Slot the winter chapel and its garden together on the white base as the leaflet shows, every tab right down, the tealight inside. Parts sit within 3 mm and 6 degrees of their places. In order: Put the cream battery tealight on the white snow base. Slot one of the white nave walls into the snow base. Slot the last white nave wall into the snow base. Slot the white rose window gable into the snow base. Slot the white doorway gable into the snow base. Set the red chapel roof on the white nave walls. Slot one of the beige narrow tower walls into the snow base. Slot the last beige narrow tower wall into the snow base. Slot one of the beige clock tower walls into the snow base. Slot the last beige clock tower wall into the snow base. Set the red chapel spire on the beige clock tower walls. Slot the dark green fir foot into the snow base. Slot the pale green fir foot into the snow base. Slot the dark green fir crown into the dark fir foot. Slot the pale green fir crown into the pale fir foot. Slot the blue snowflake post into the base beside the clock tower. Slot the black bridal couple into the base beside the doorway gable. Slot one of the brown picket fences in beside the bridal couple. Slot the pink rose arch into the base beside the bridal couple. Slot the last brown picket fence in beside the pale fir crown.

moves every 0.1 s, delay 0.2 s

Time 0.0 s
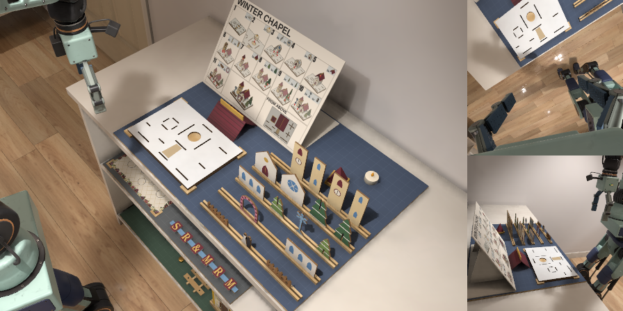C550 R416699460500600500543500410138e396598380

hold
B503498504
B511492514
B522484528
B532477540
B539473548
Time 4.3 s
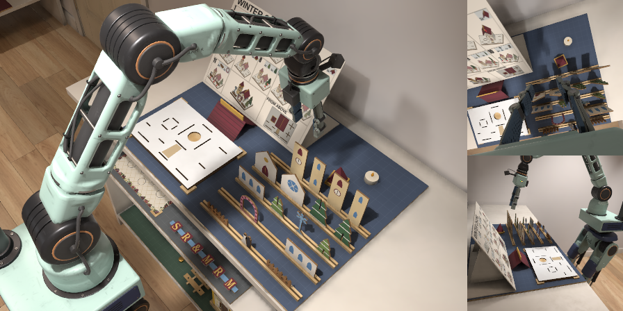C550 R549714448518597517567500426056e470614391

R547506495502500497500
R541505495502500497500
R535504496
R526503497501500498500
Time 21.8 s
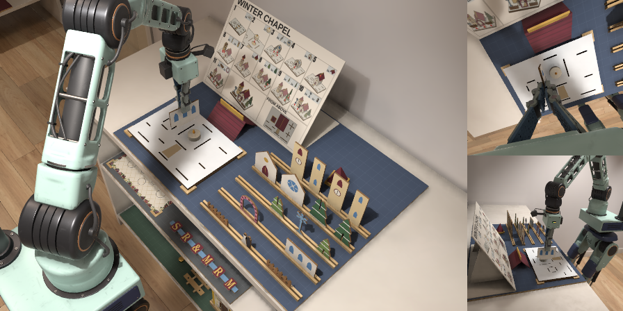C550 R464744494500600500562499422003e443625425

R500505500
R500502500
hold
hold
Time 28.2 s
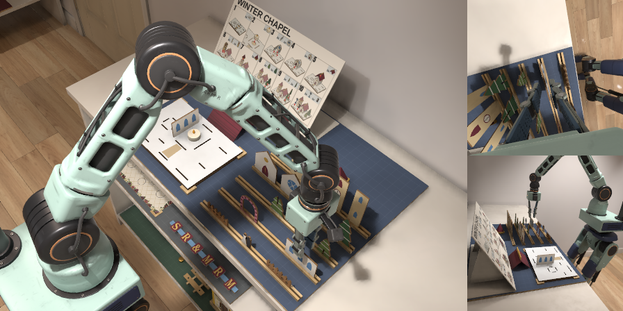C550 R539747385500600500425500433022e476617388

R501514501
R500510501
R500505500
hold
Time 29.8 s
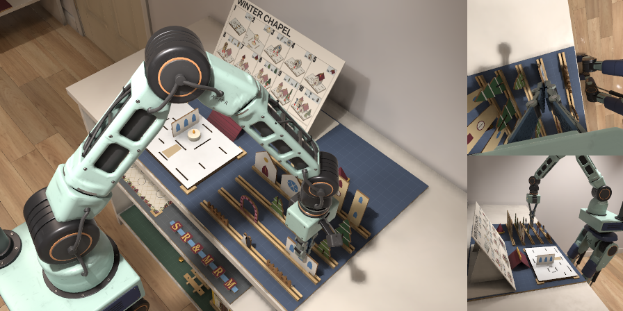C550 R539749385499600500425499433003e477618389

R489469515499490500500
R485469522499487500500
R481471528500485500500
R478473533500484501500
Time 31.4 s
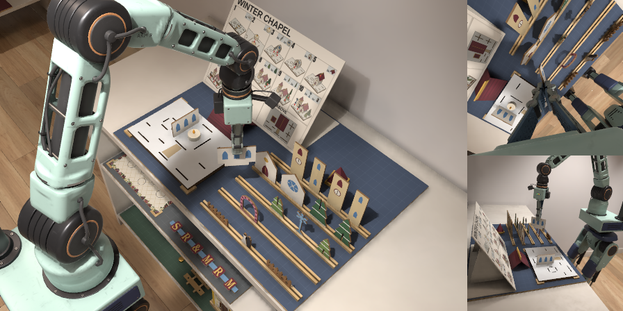C550 R498729447500600498515498401003e449607398

R474519540501481500500
R475519538501482500500
R477519534501483500500
R480518530501484500500
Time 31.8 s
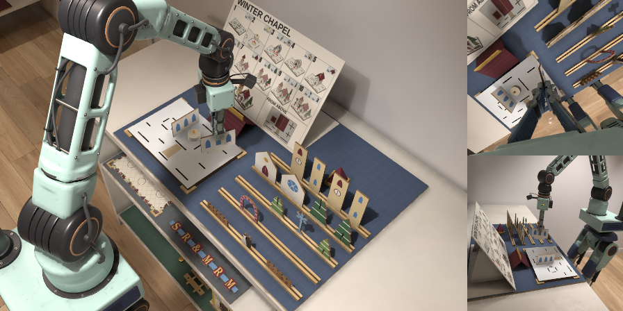C550 R487737465500600498542498409003e449613408

R483516526501486500500
R486514522501488500500
R490510516501490500500
R492507511500493500500
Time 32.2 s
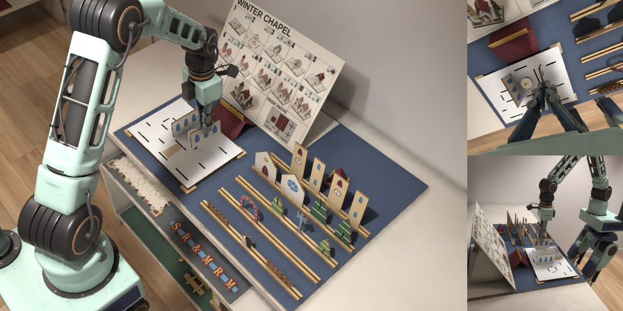C550 R479744476501600499561499421003e449619416

R496505505500496500500
R499504501
hold
hold
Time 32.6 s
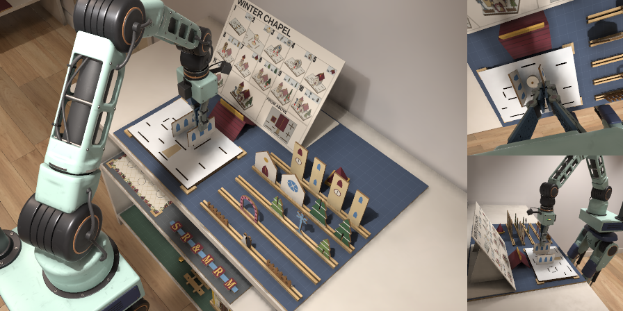C550 R477747479501600499567499426003e449621418

hold
R500500500
R500502501
R500504501
R500506500
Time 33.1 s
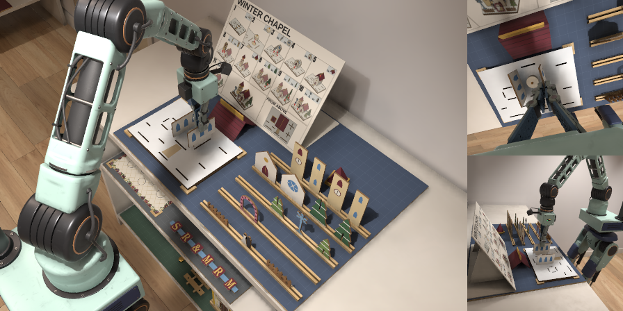C550 R477747479501600499567499426003e449621419

R500506500
R500505500
R500505500
R500505500
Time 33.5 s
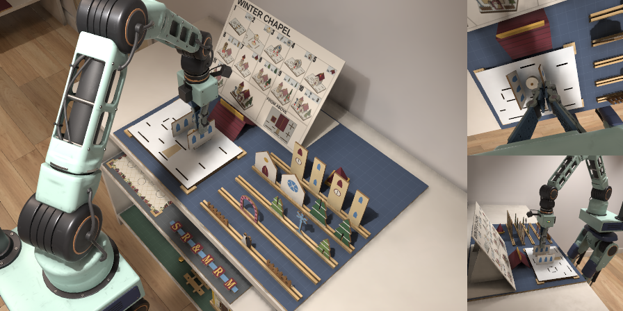C550 R477750479501600499567499426003e450622420

R500506500
R500506500
R500505500
R500505500
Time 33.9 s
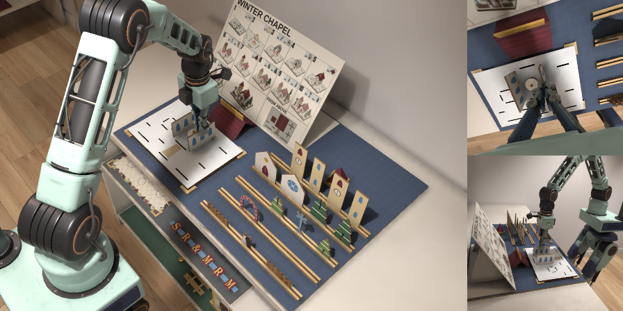C550 R477752479501600499567499426003e450624421

R500500500
hold
hold
hold
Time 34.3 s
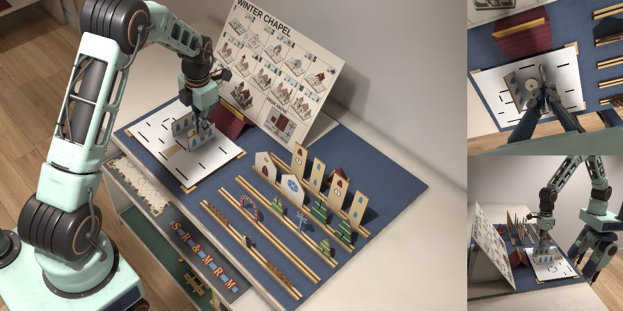C550 R477753479501600499567499426003e450624421

hold
hold
R500500500500500500510
R500500500500500500509
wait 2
R500499500
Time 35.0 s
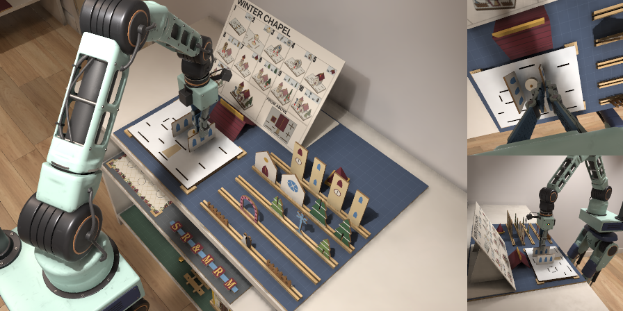C550 R477753479501600499567499426015e450624421

R500494500
R499488500
R500484500500501500500
R501483499500504500507
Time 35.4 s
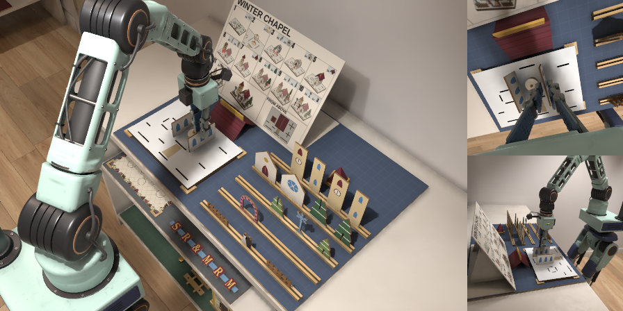C550 R477751480501600499567499426015e450622420

R505483497500508500500
R509484493500512500500
R514485490500515500500
R517487487500517501500
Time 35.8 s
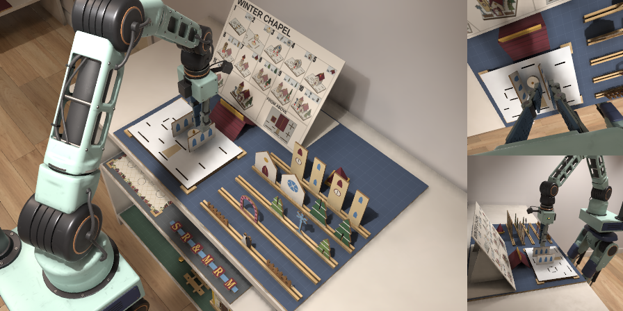C550 R478744478501600499560499420022e448619416

R520488485500518501500
R523490483500518500500
R525490481500519500500
R526491480499519500500
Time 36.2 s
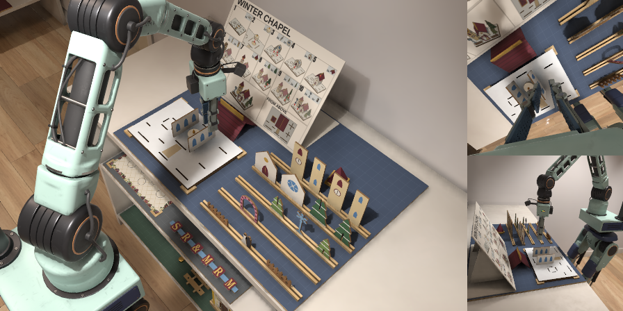C550 R486738472500600500537500407022e450616412

R529493479499519500500
R529495479500519500500
R530495478500519500500
R531496477500518499500
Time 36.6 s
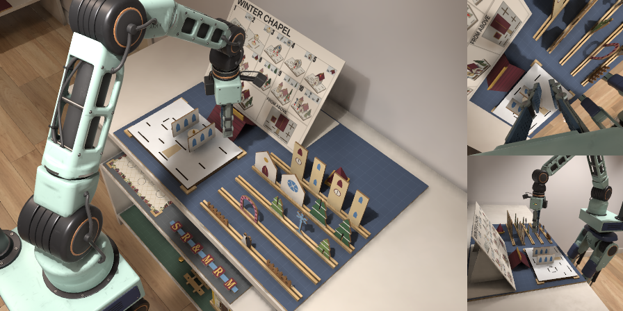C550 R498734464500600499509499400022e452615409

R531498477500518499500
R531498477500519500500
R530499478499519500500
R529501478499519500500
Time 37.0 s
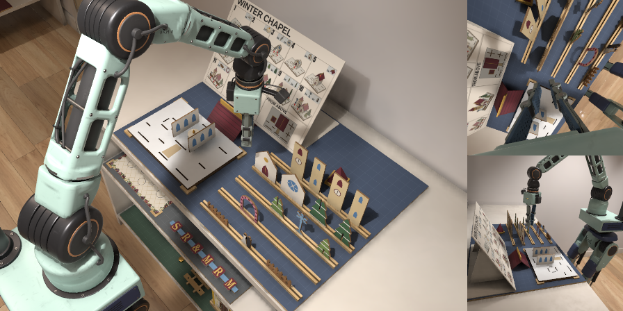C550 R512733453500600500480500402022e457615406

R528502479500519500500
R528502479500519499500
R525503481500518499500
R523504482500517500500
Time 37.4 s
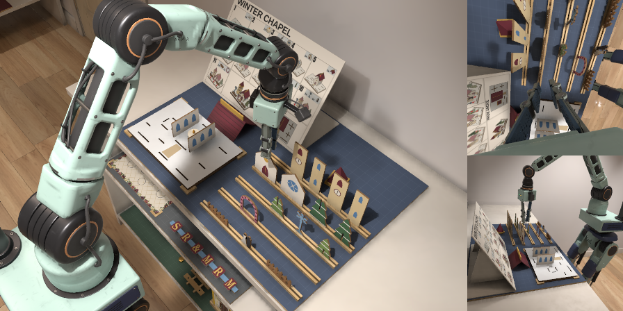C550 R524733444499600499453499412022e462617406

R520505484500515500500
R518505486500513499500
R513505489500511499500
R510505492500508500500
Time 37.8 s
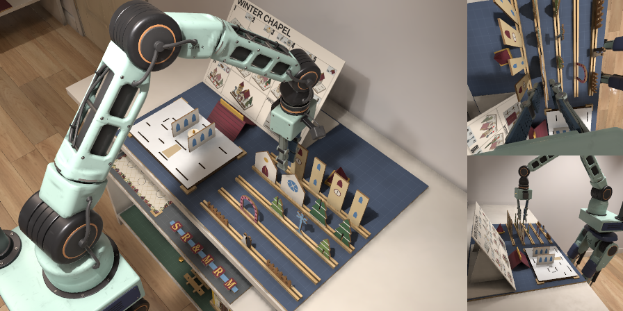C550 R534735436499600500432499426022e467620406

R506503495500504500500
hold
hold
hold
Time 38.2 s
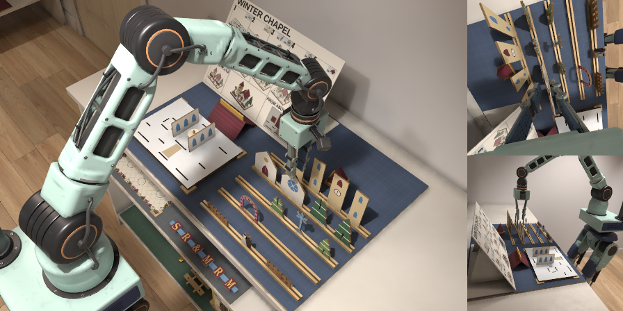C550 R538736433499600500425499434022e469621406

R500506501
R500513501
R500517500
R500517500
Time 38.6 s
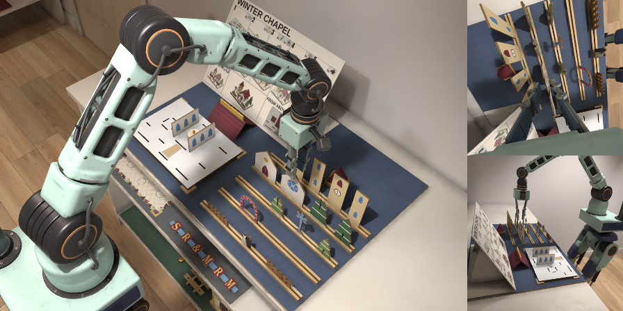C550 R538738433500600500425499433022e469622407

R500513500
R500507500
R500503500
hold
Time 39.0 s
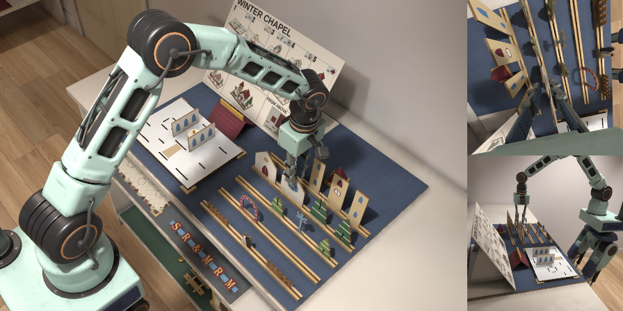C550 R538744434500600500425500433022e471625408

hold
R500500499500500500478
hold
R500500500
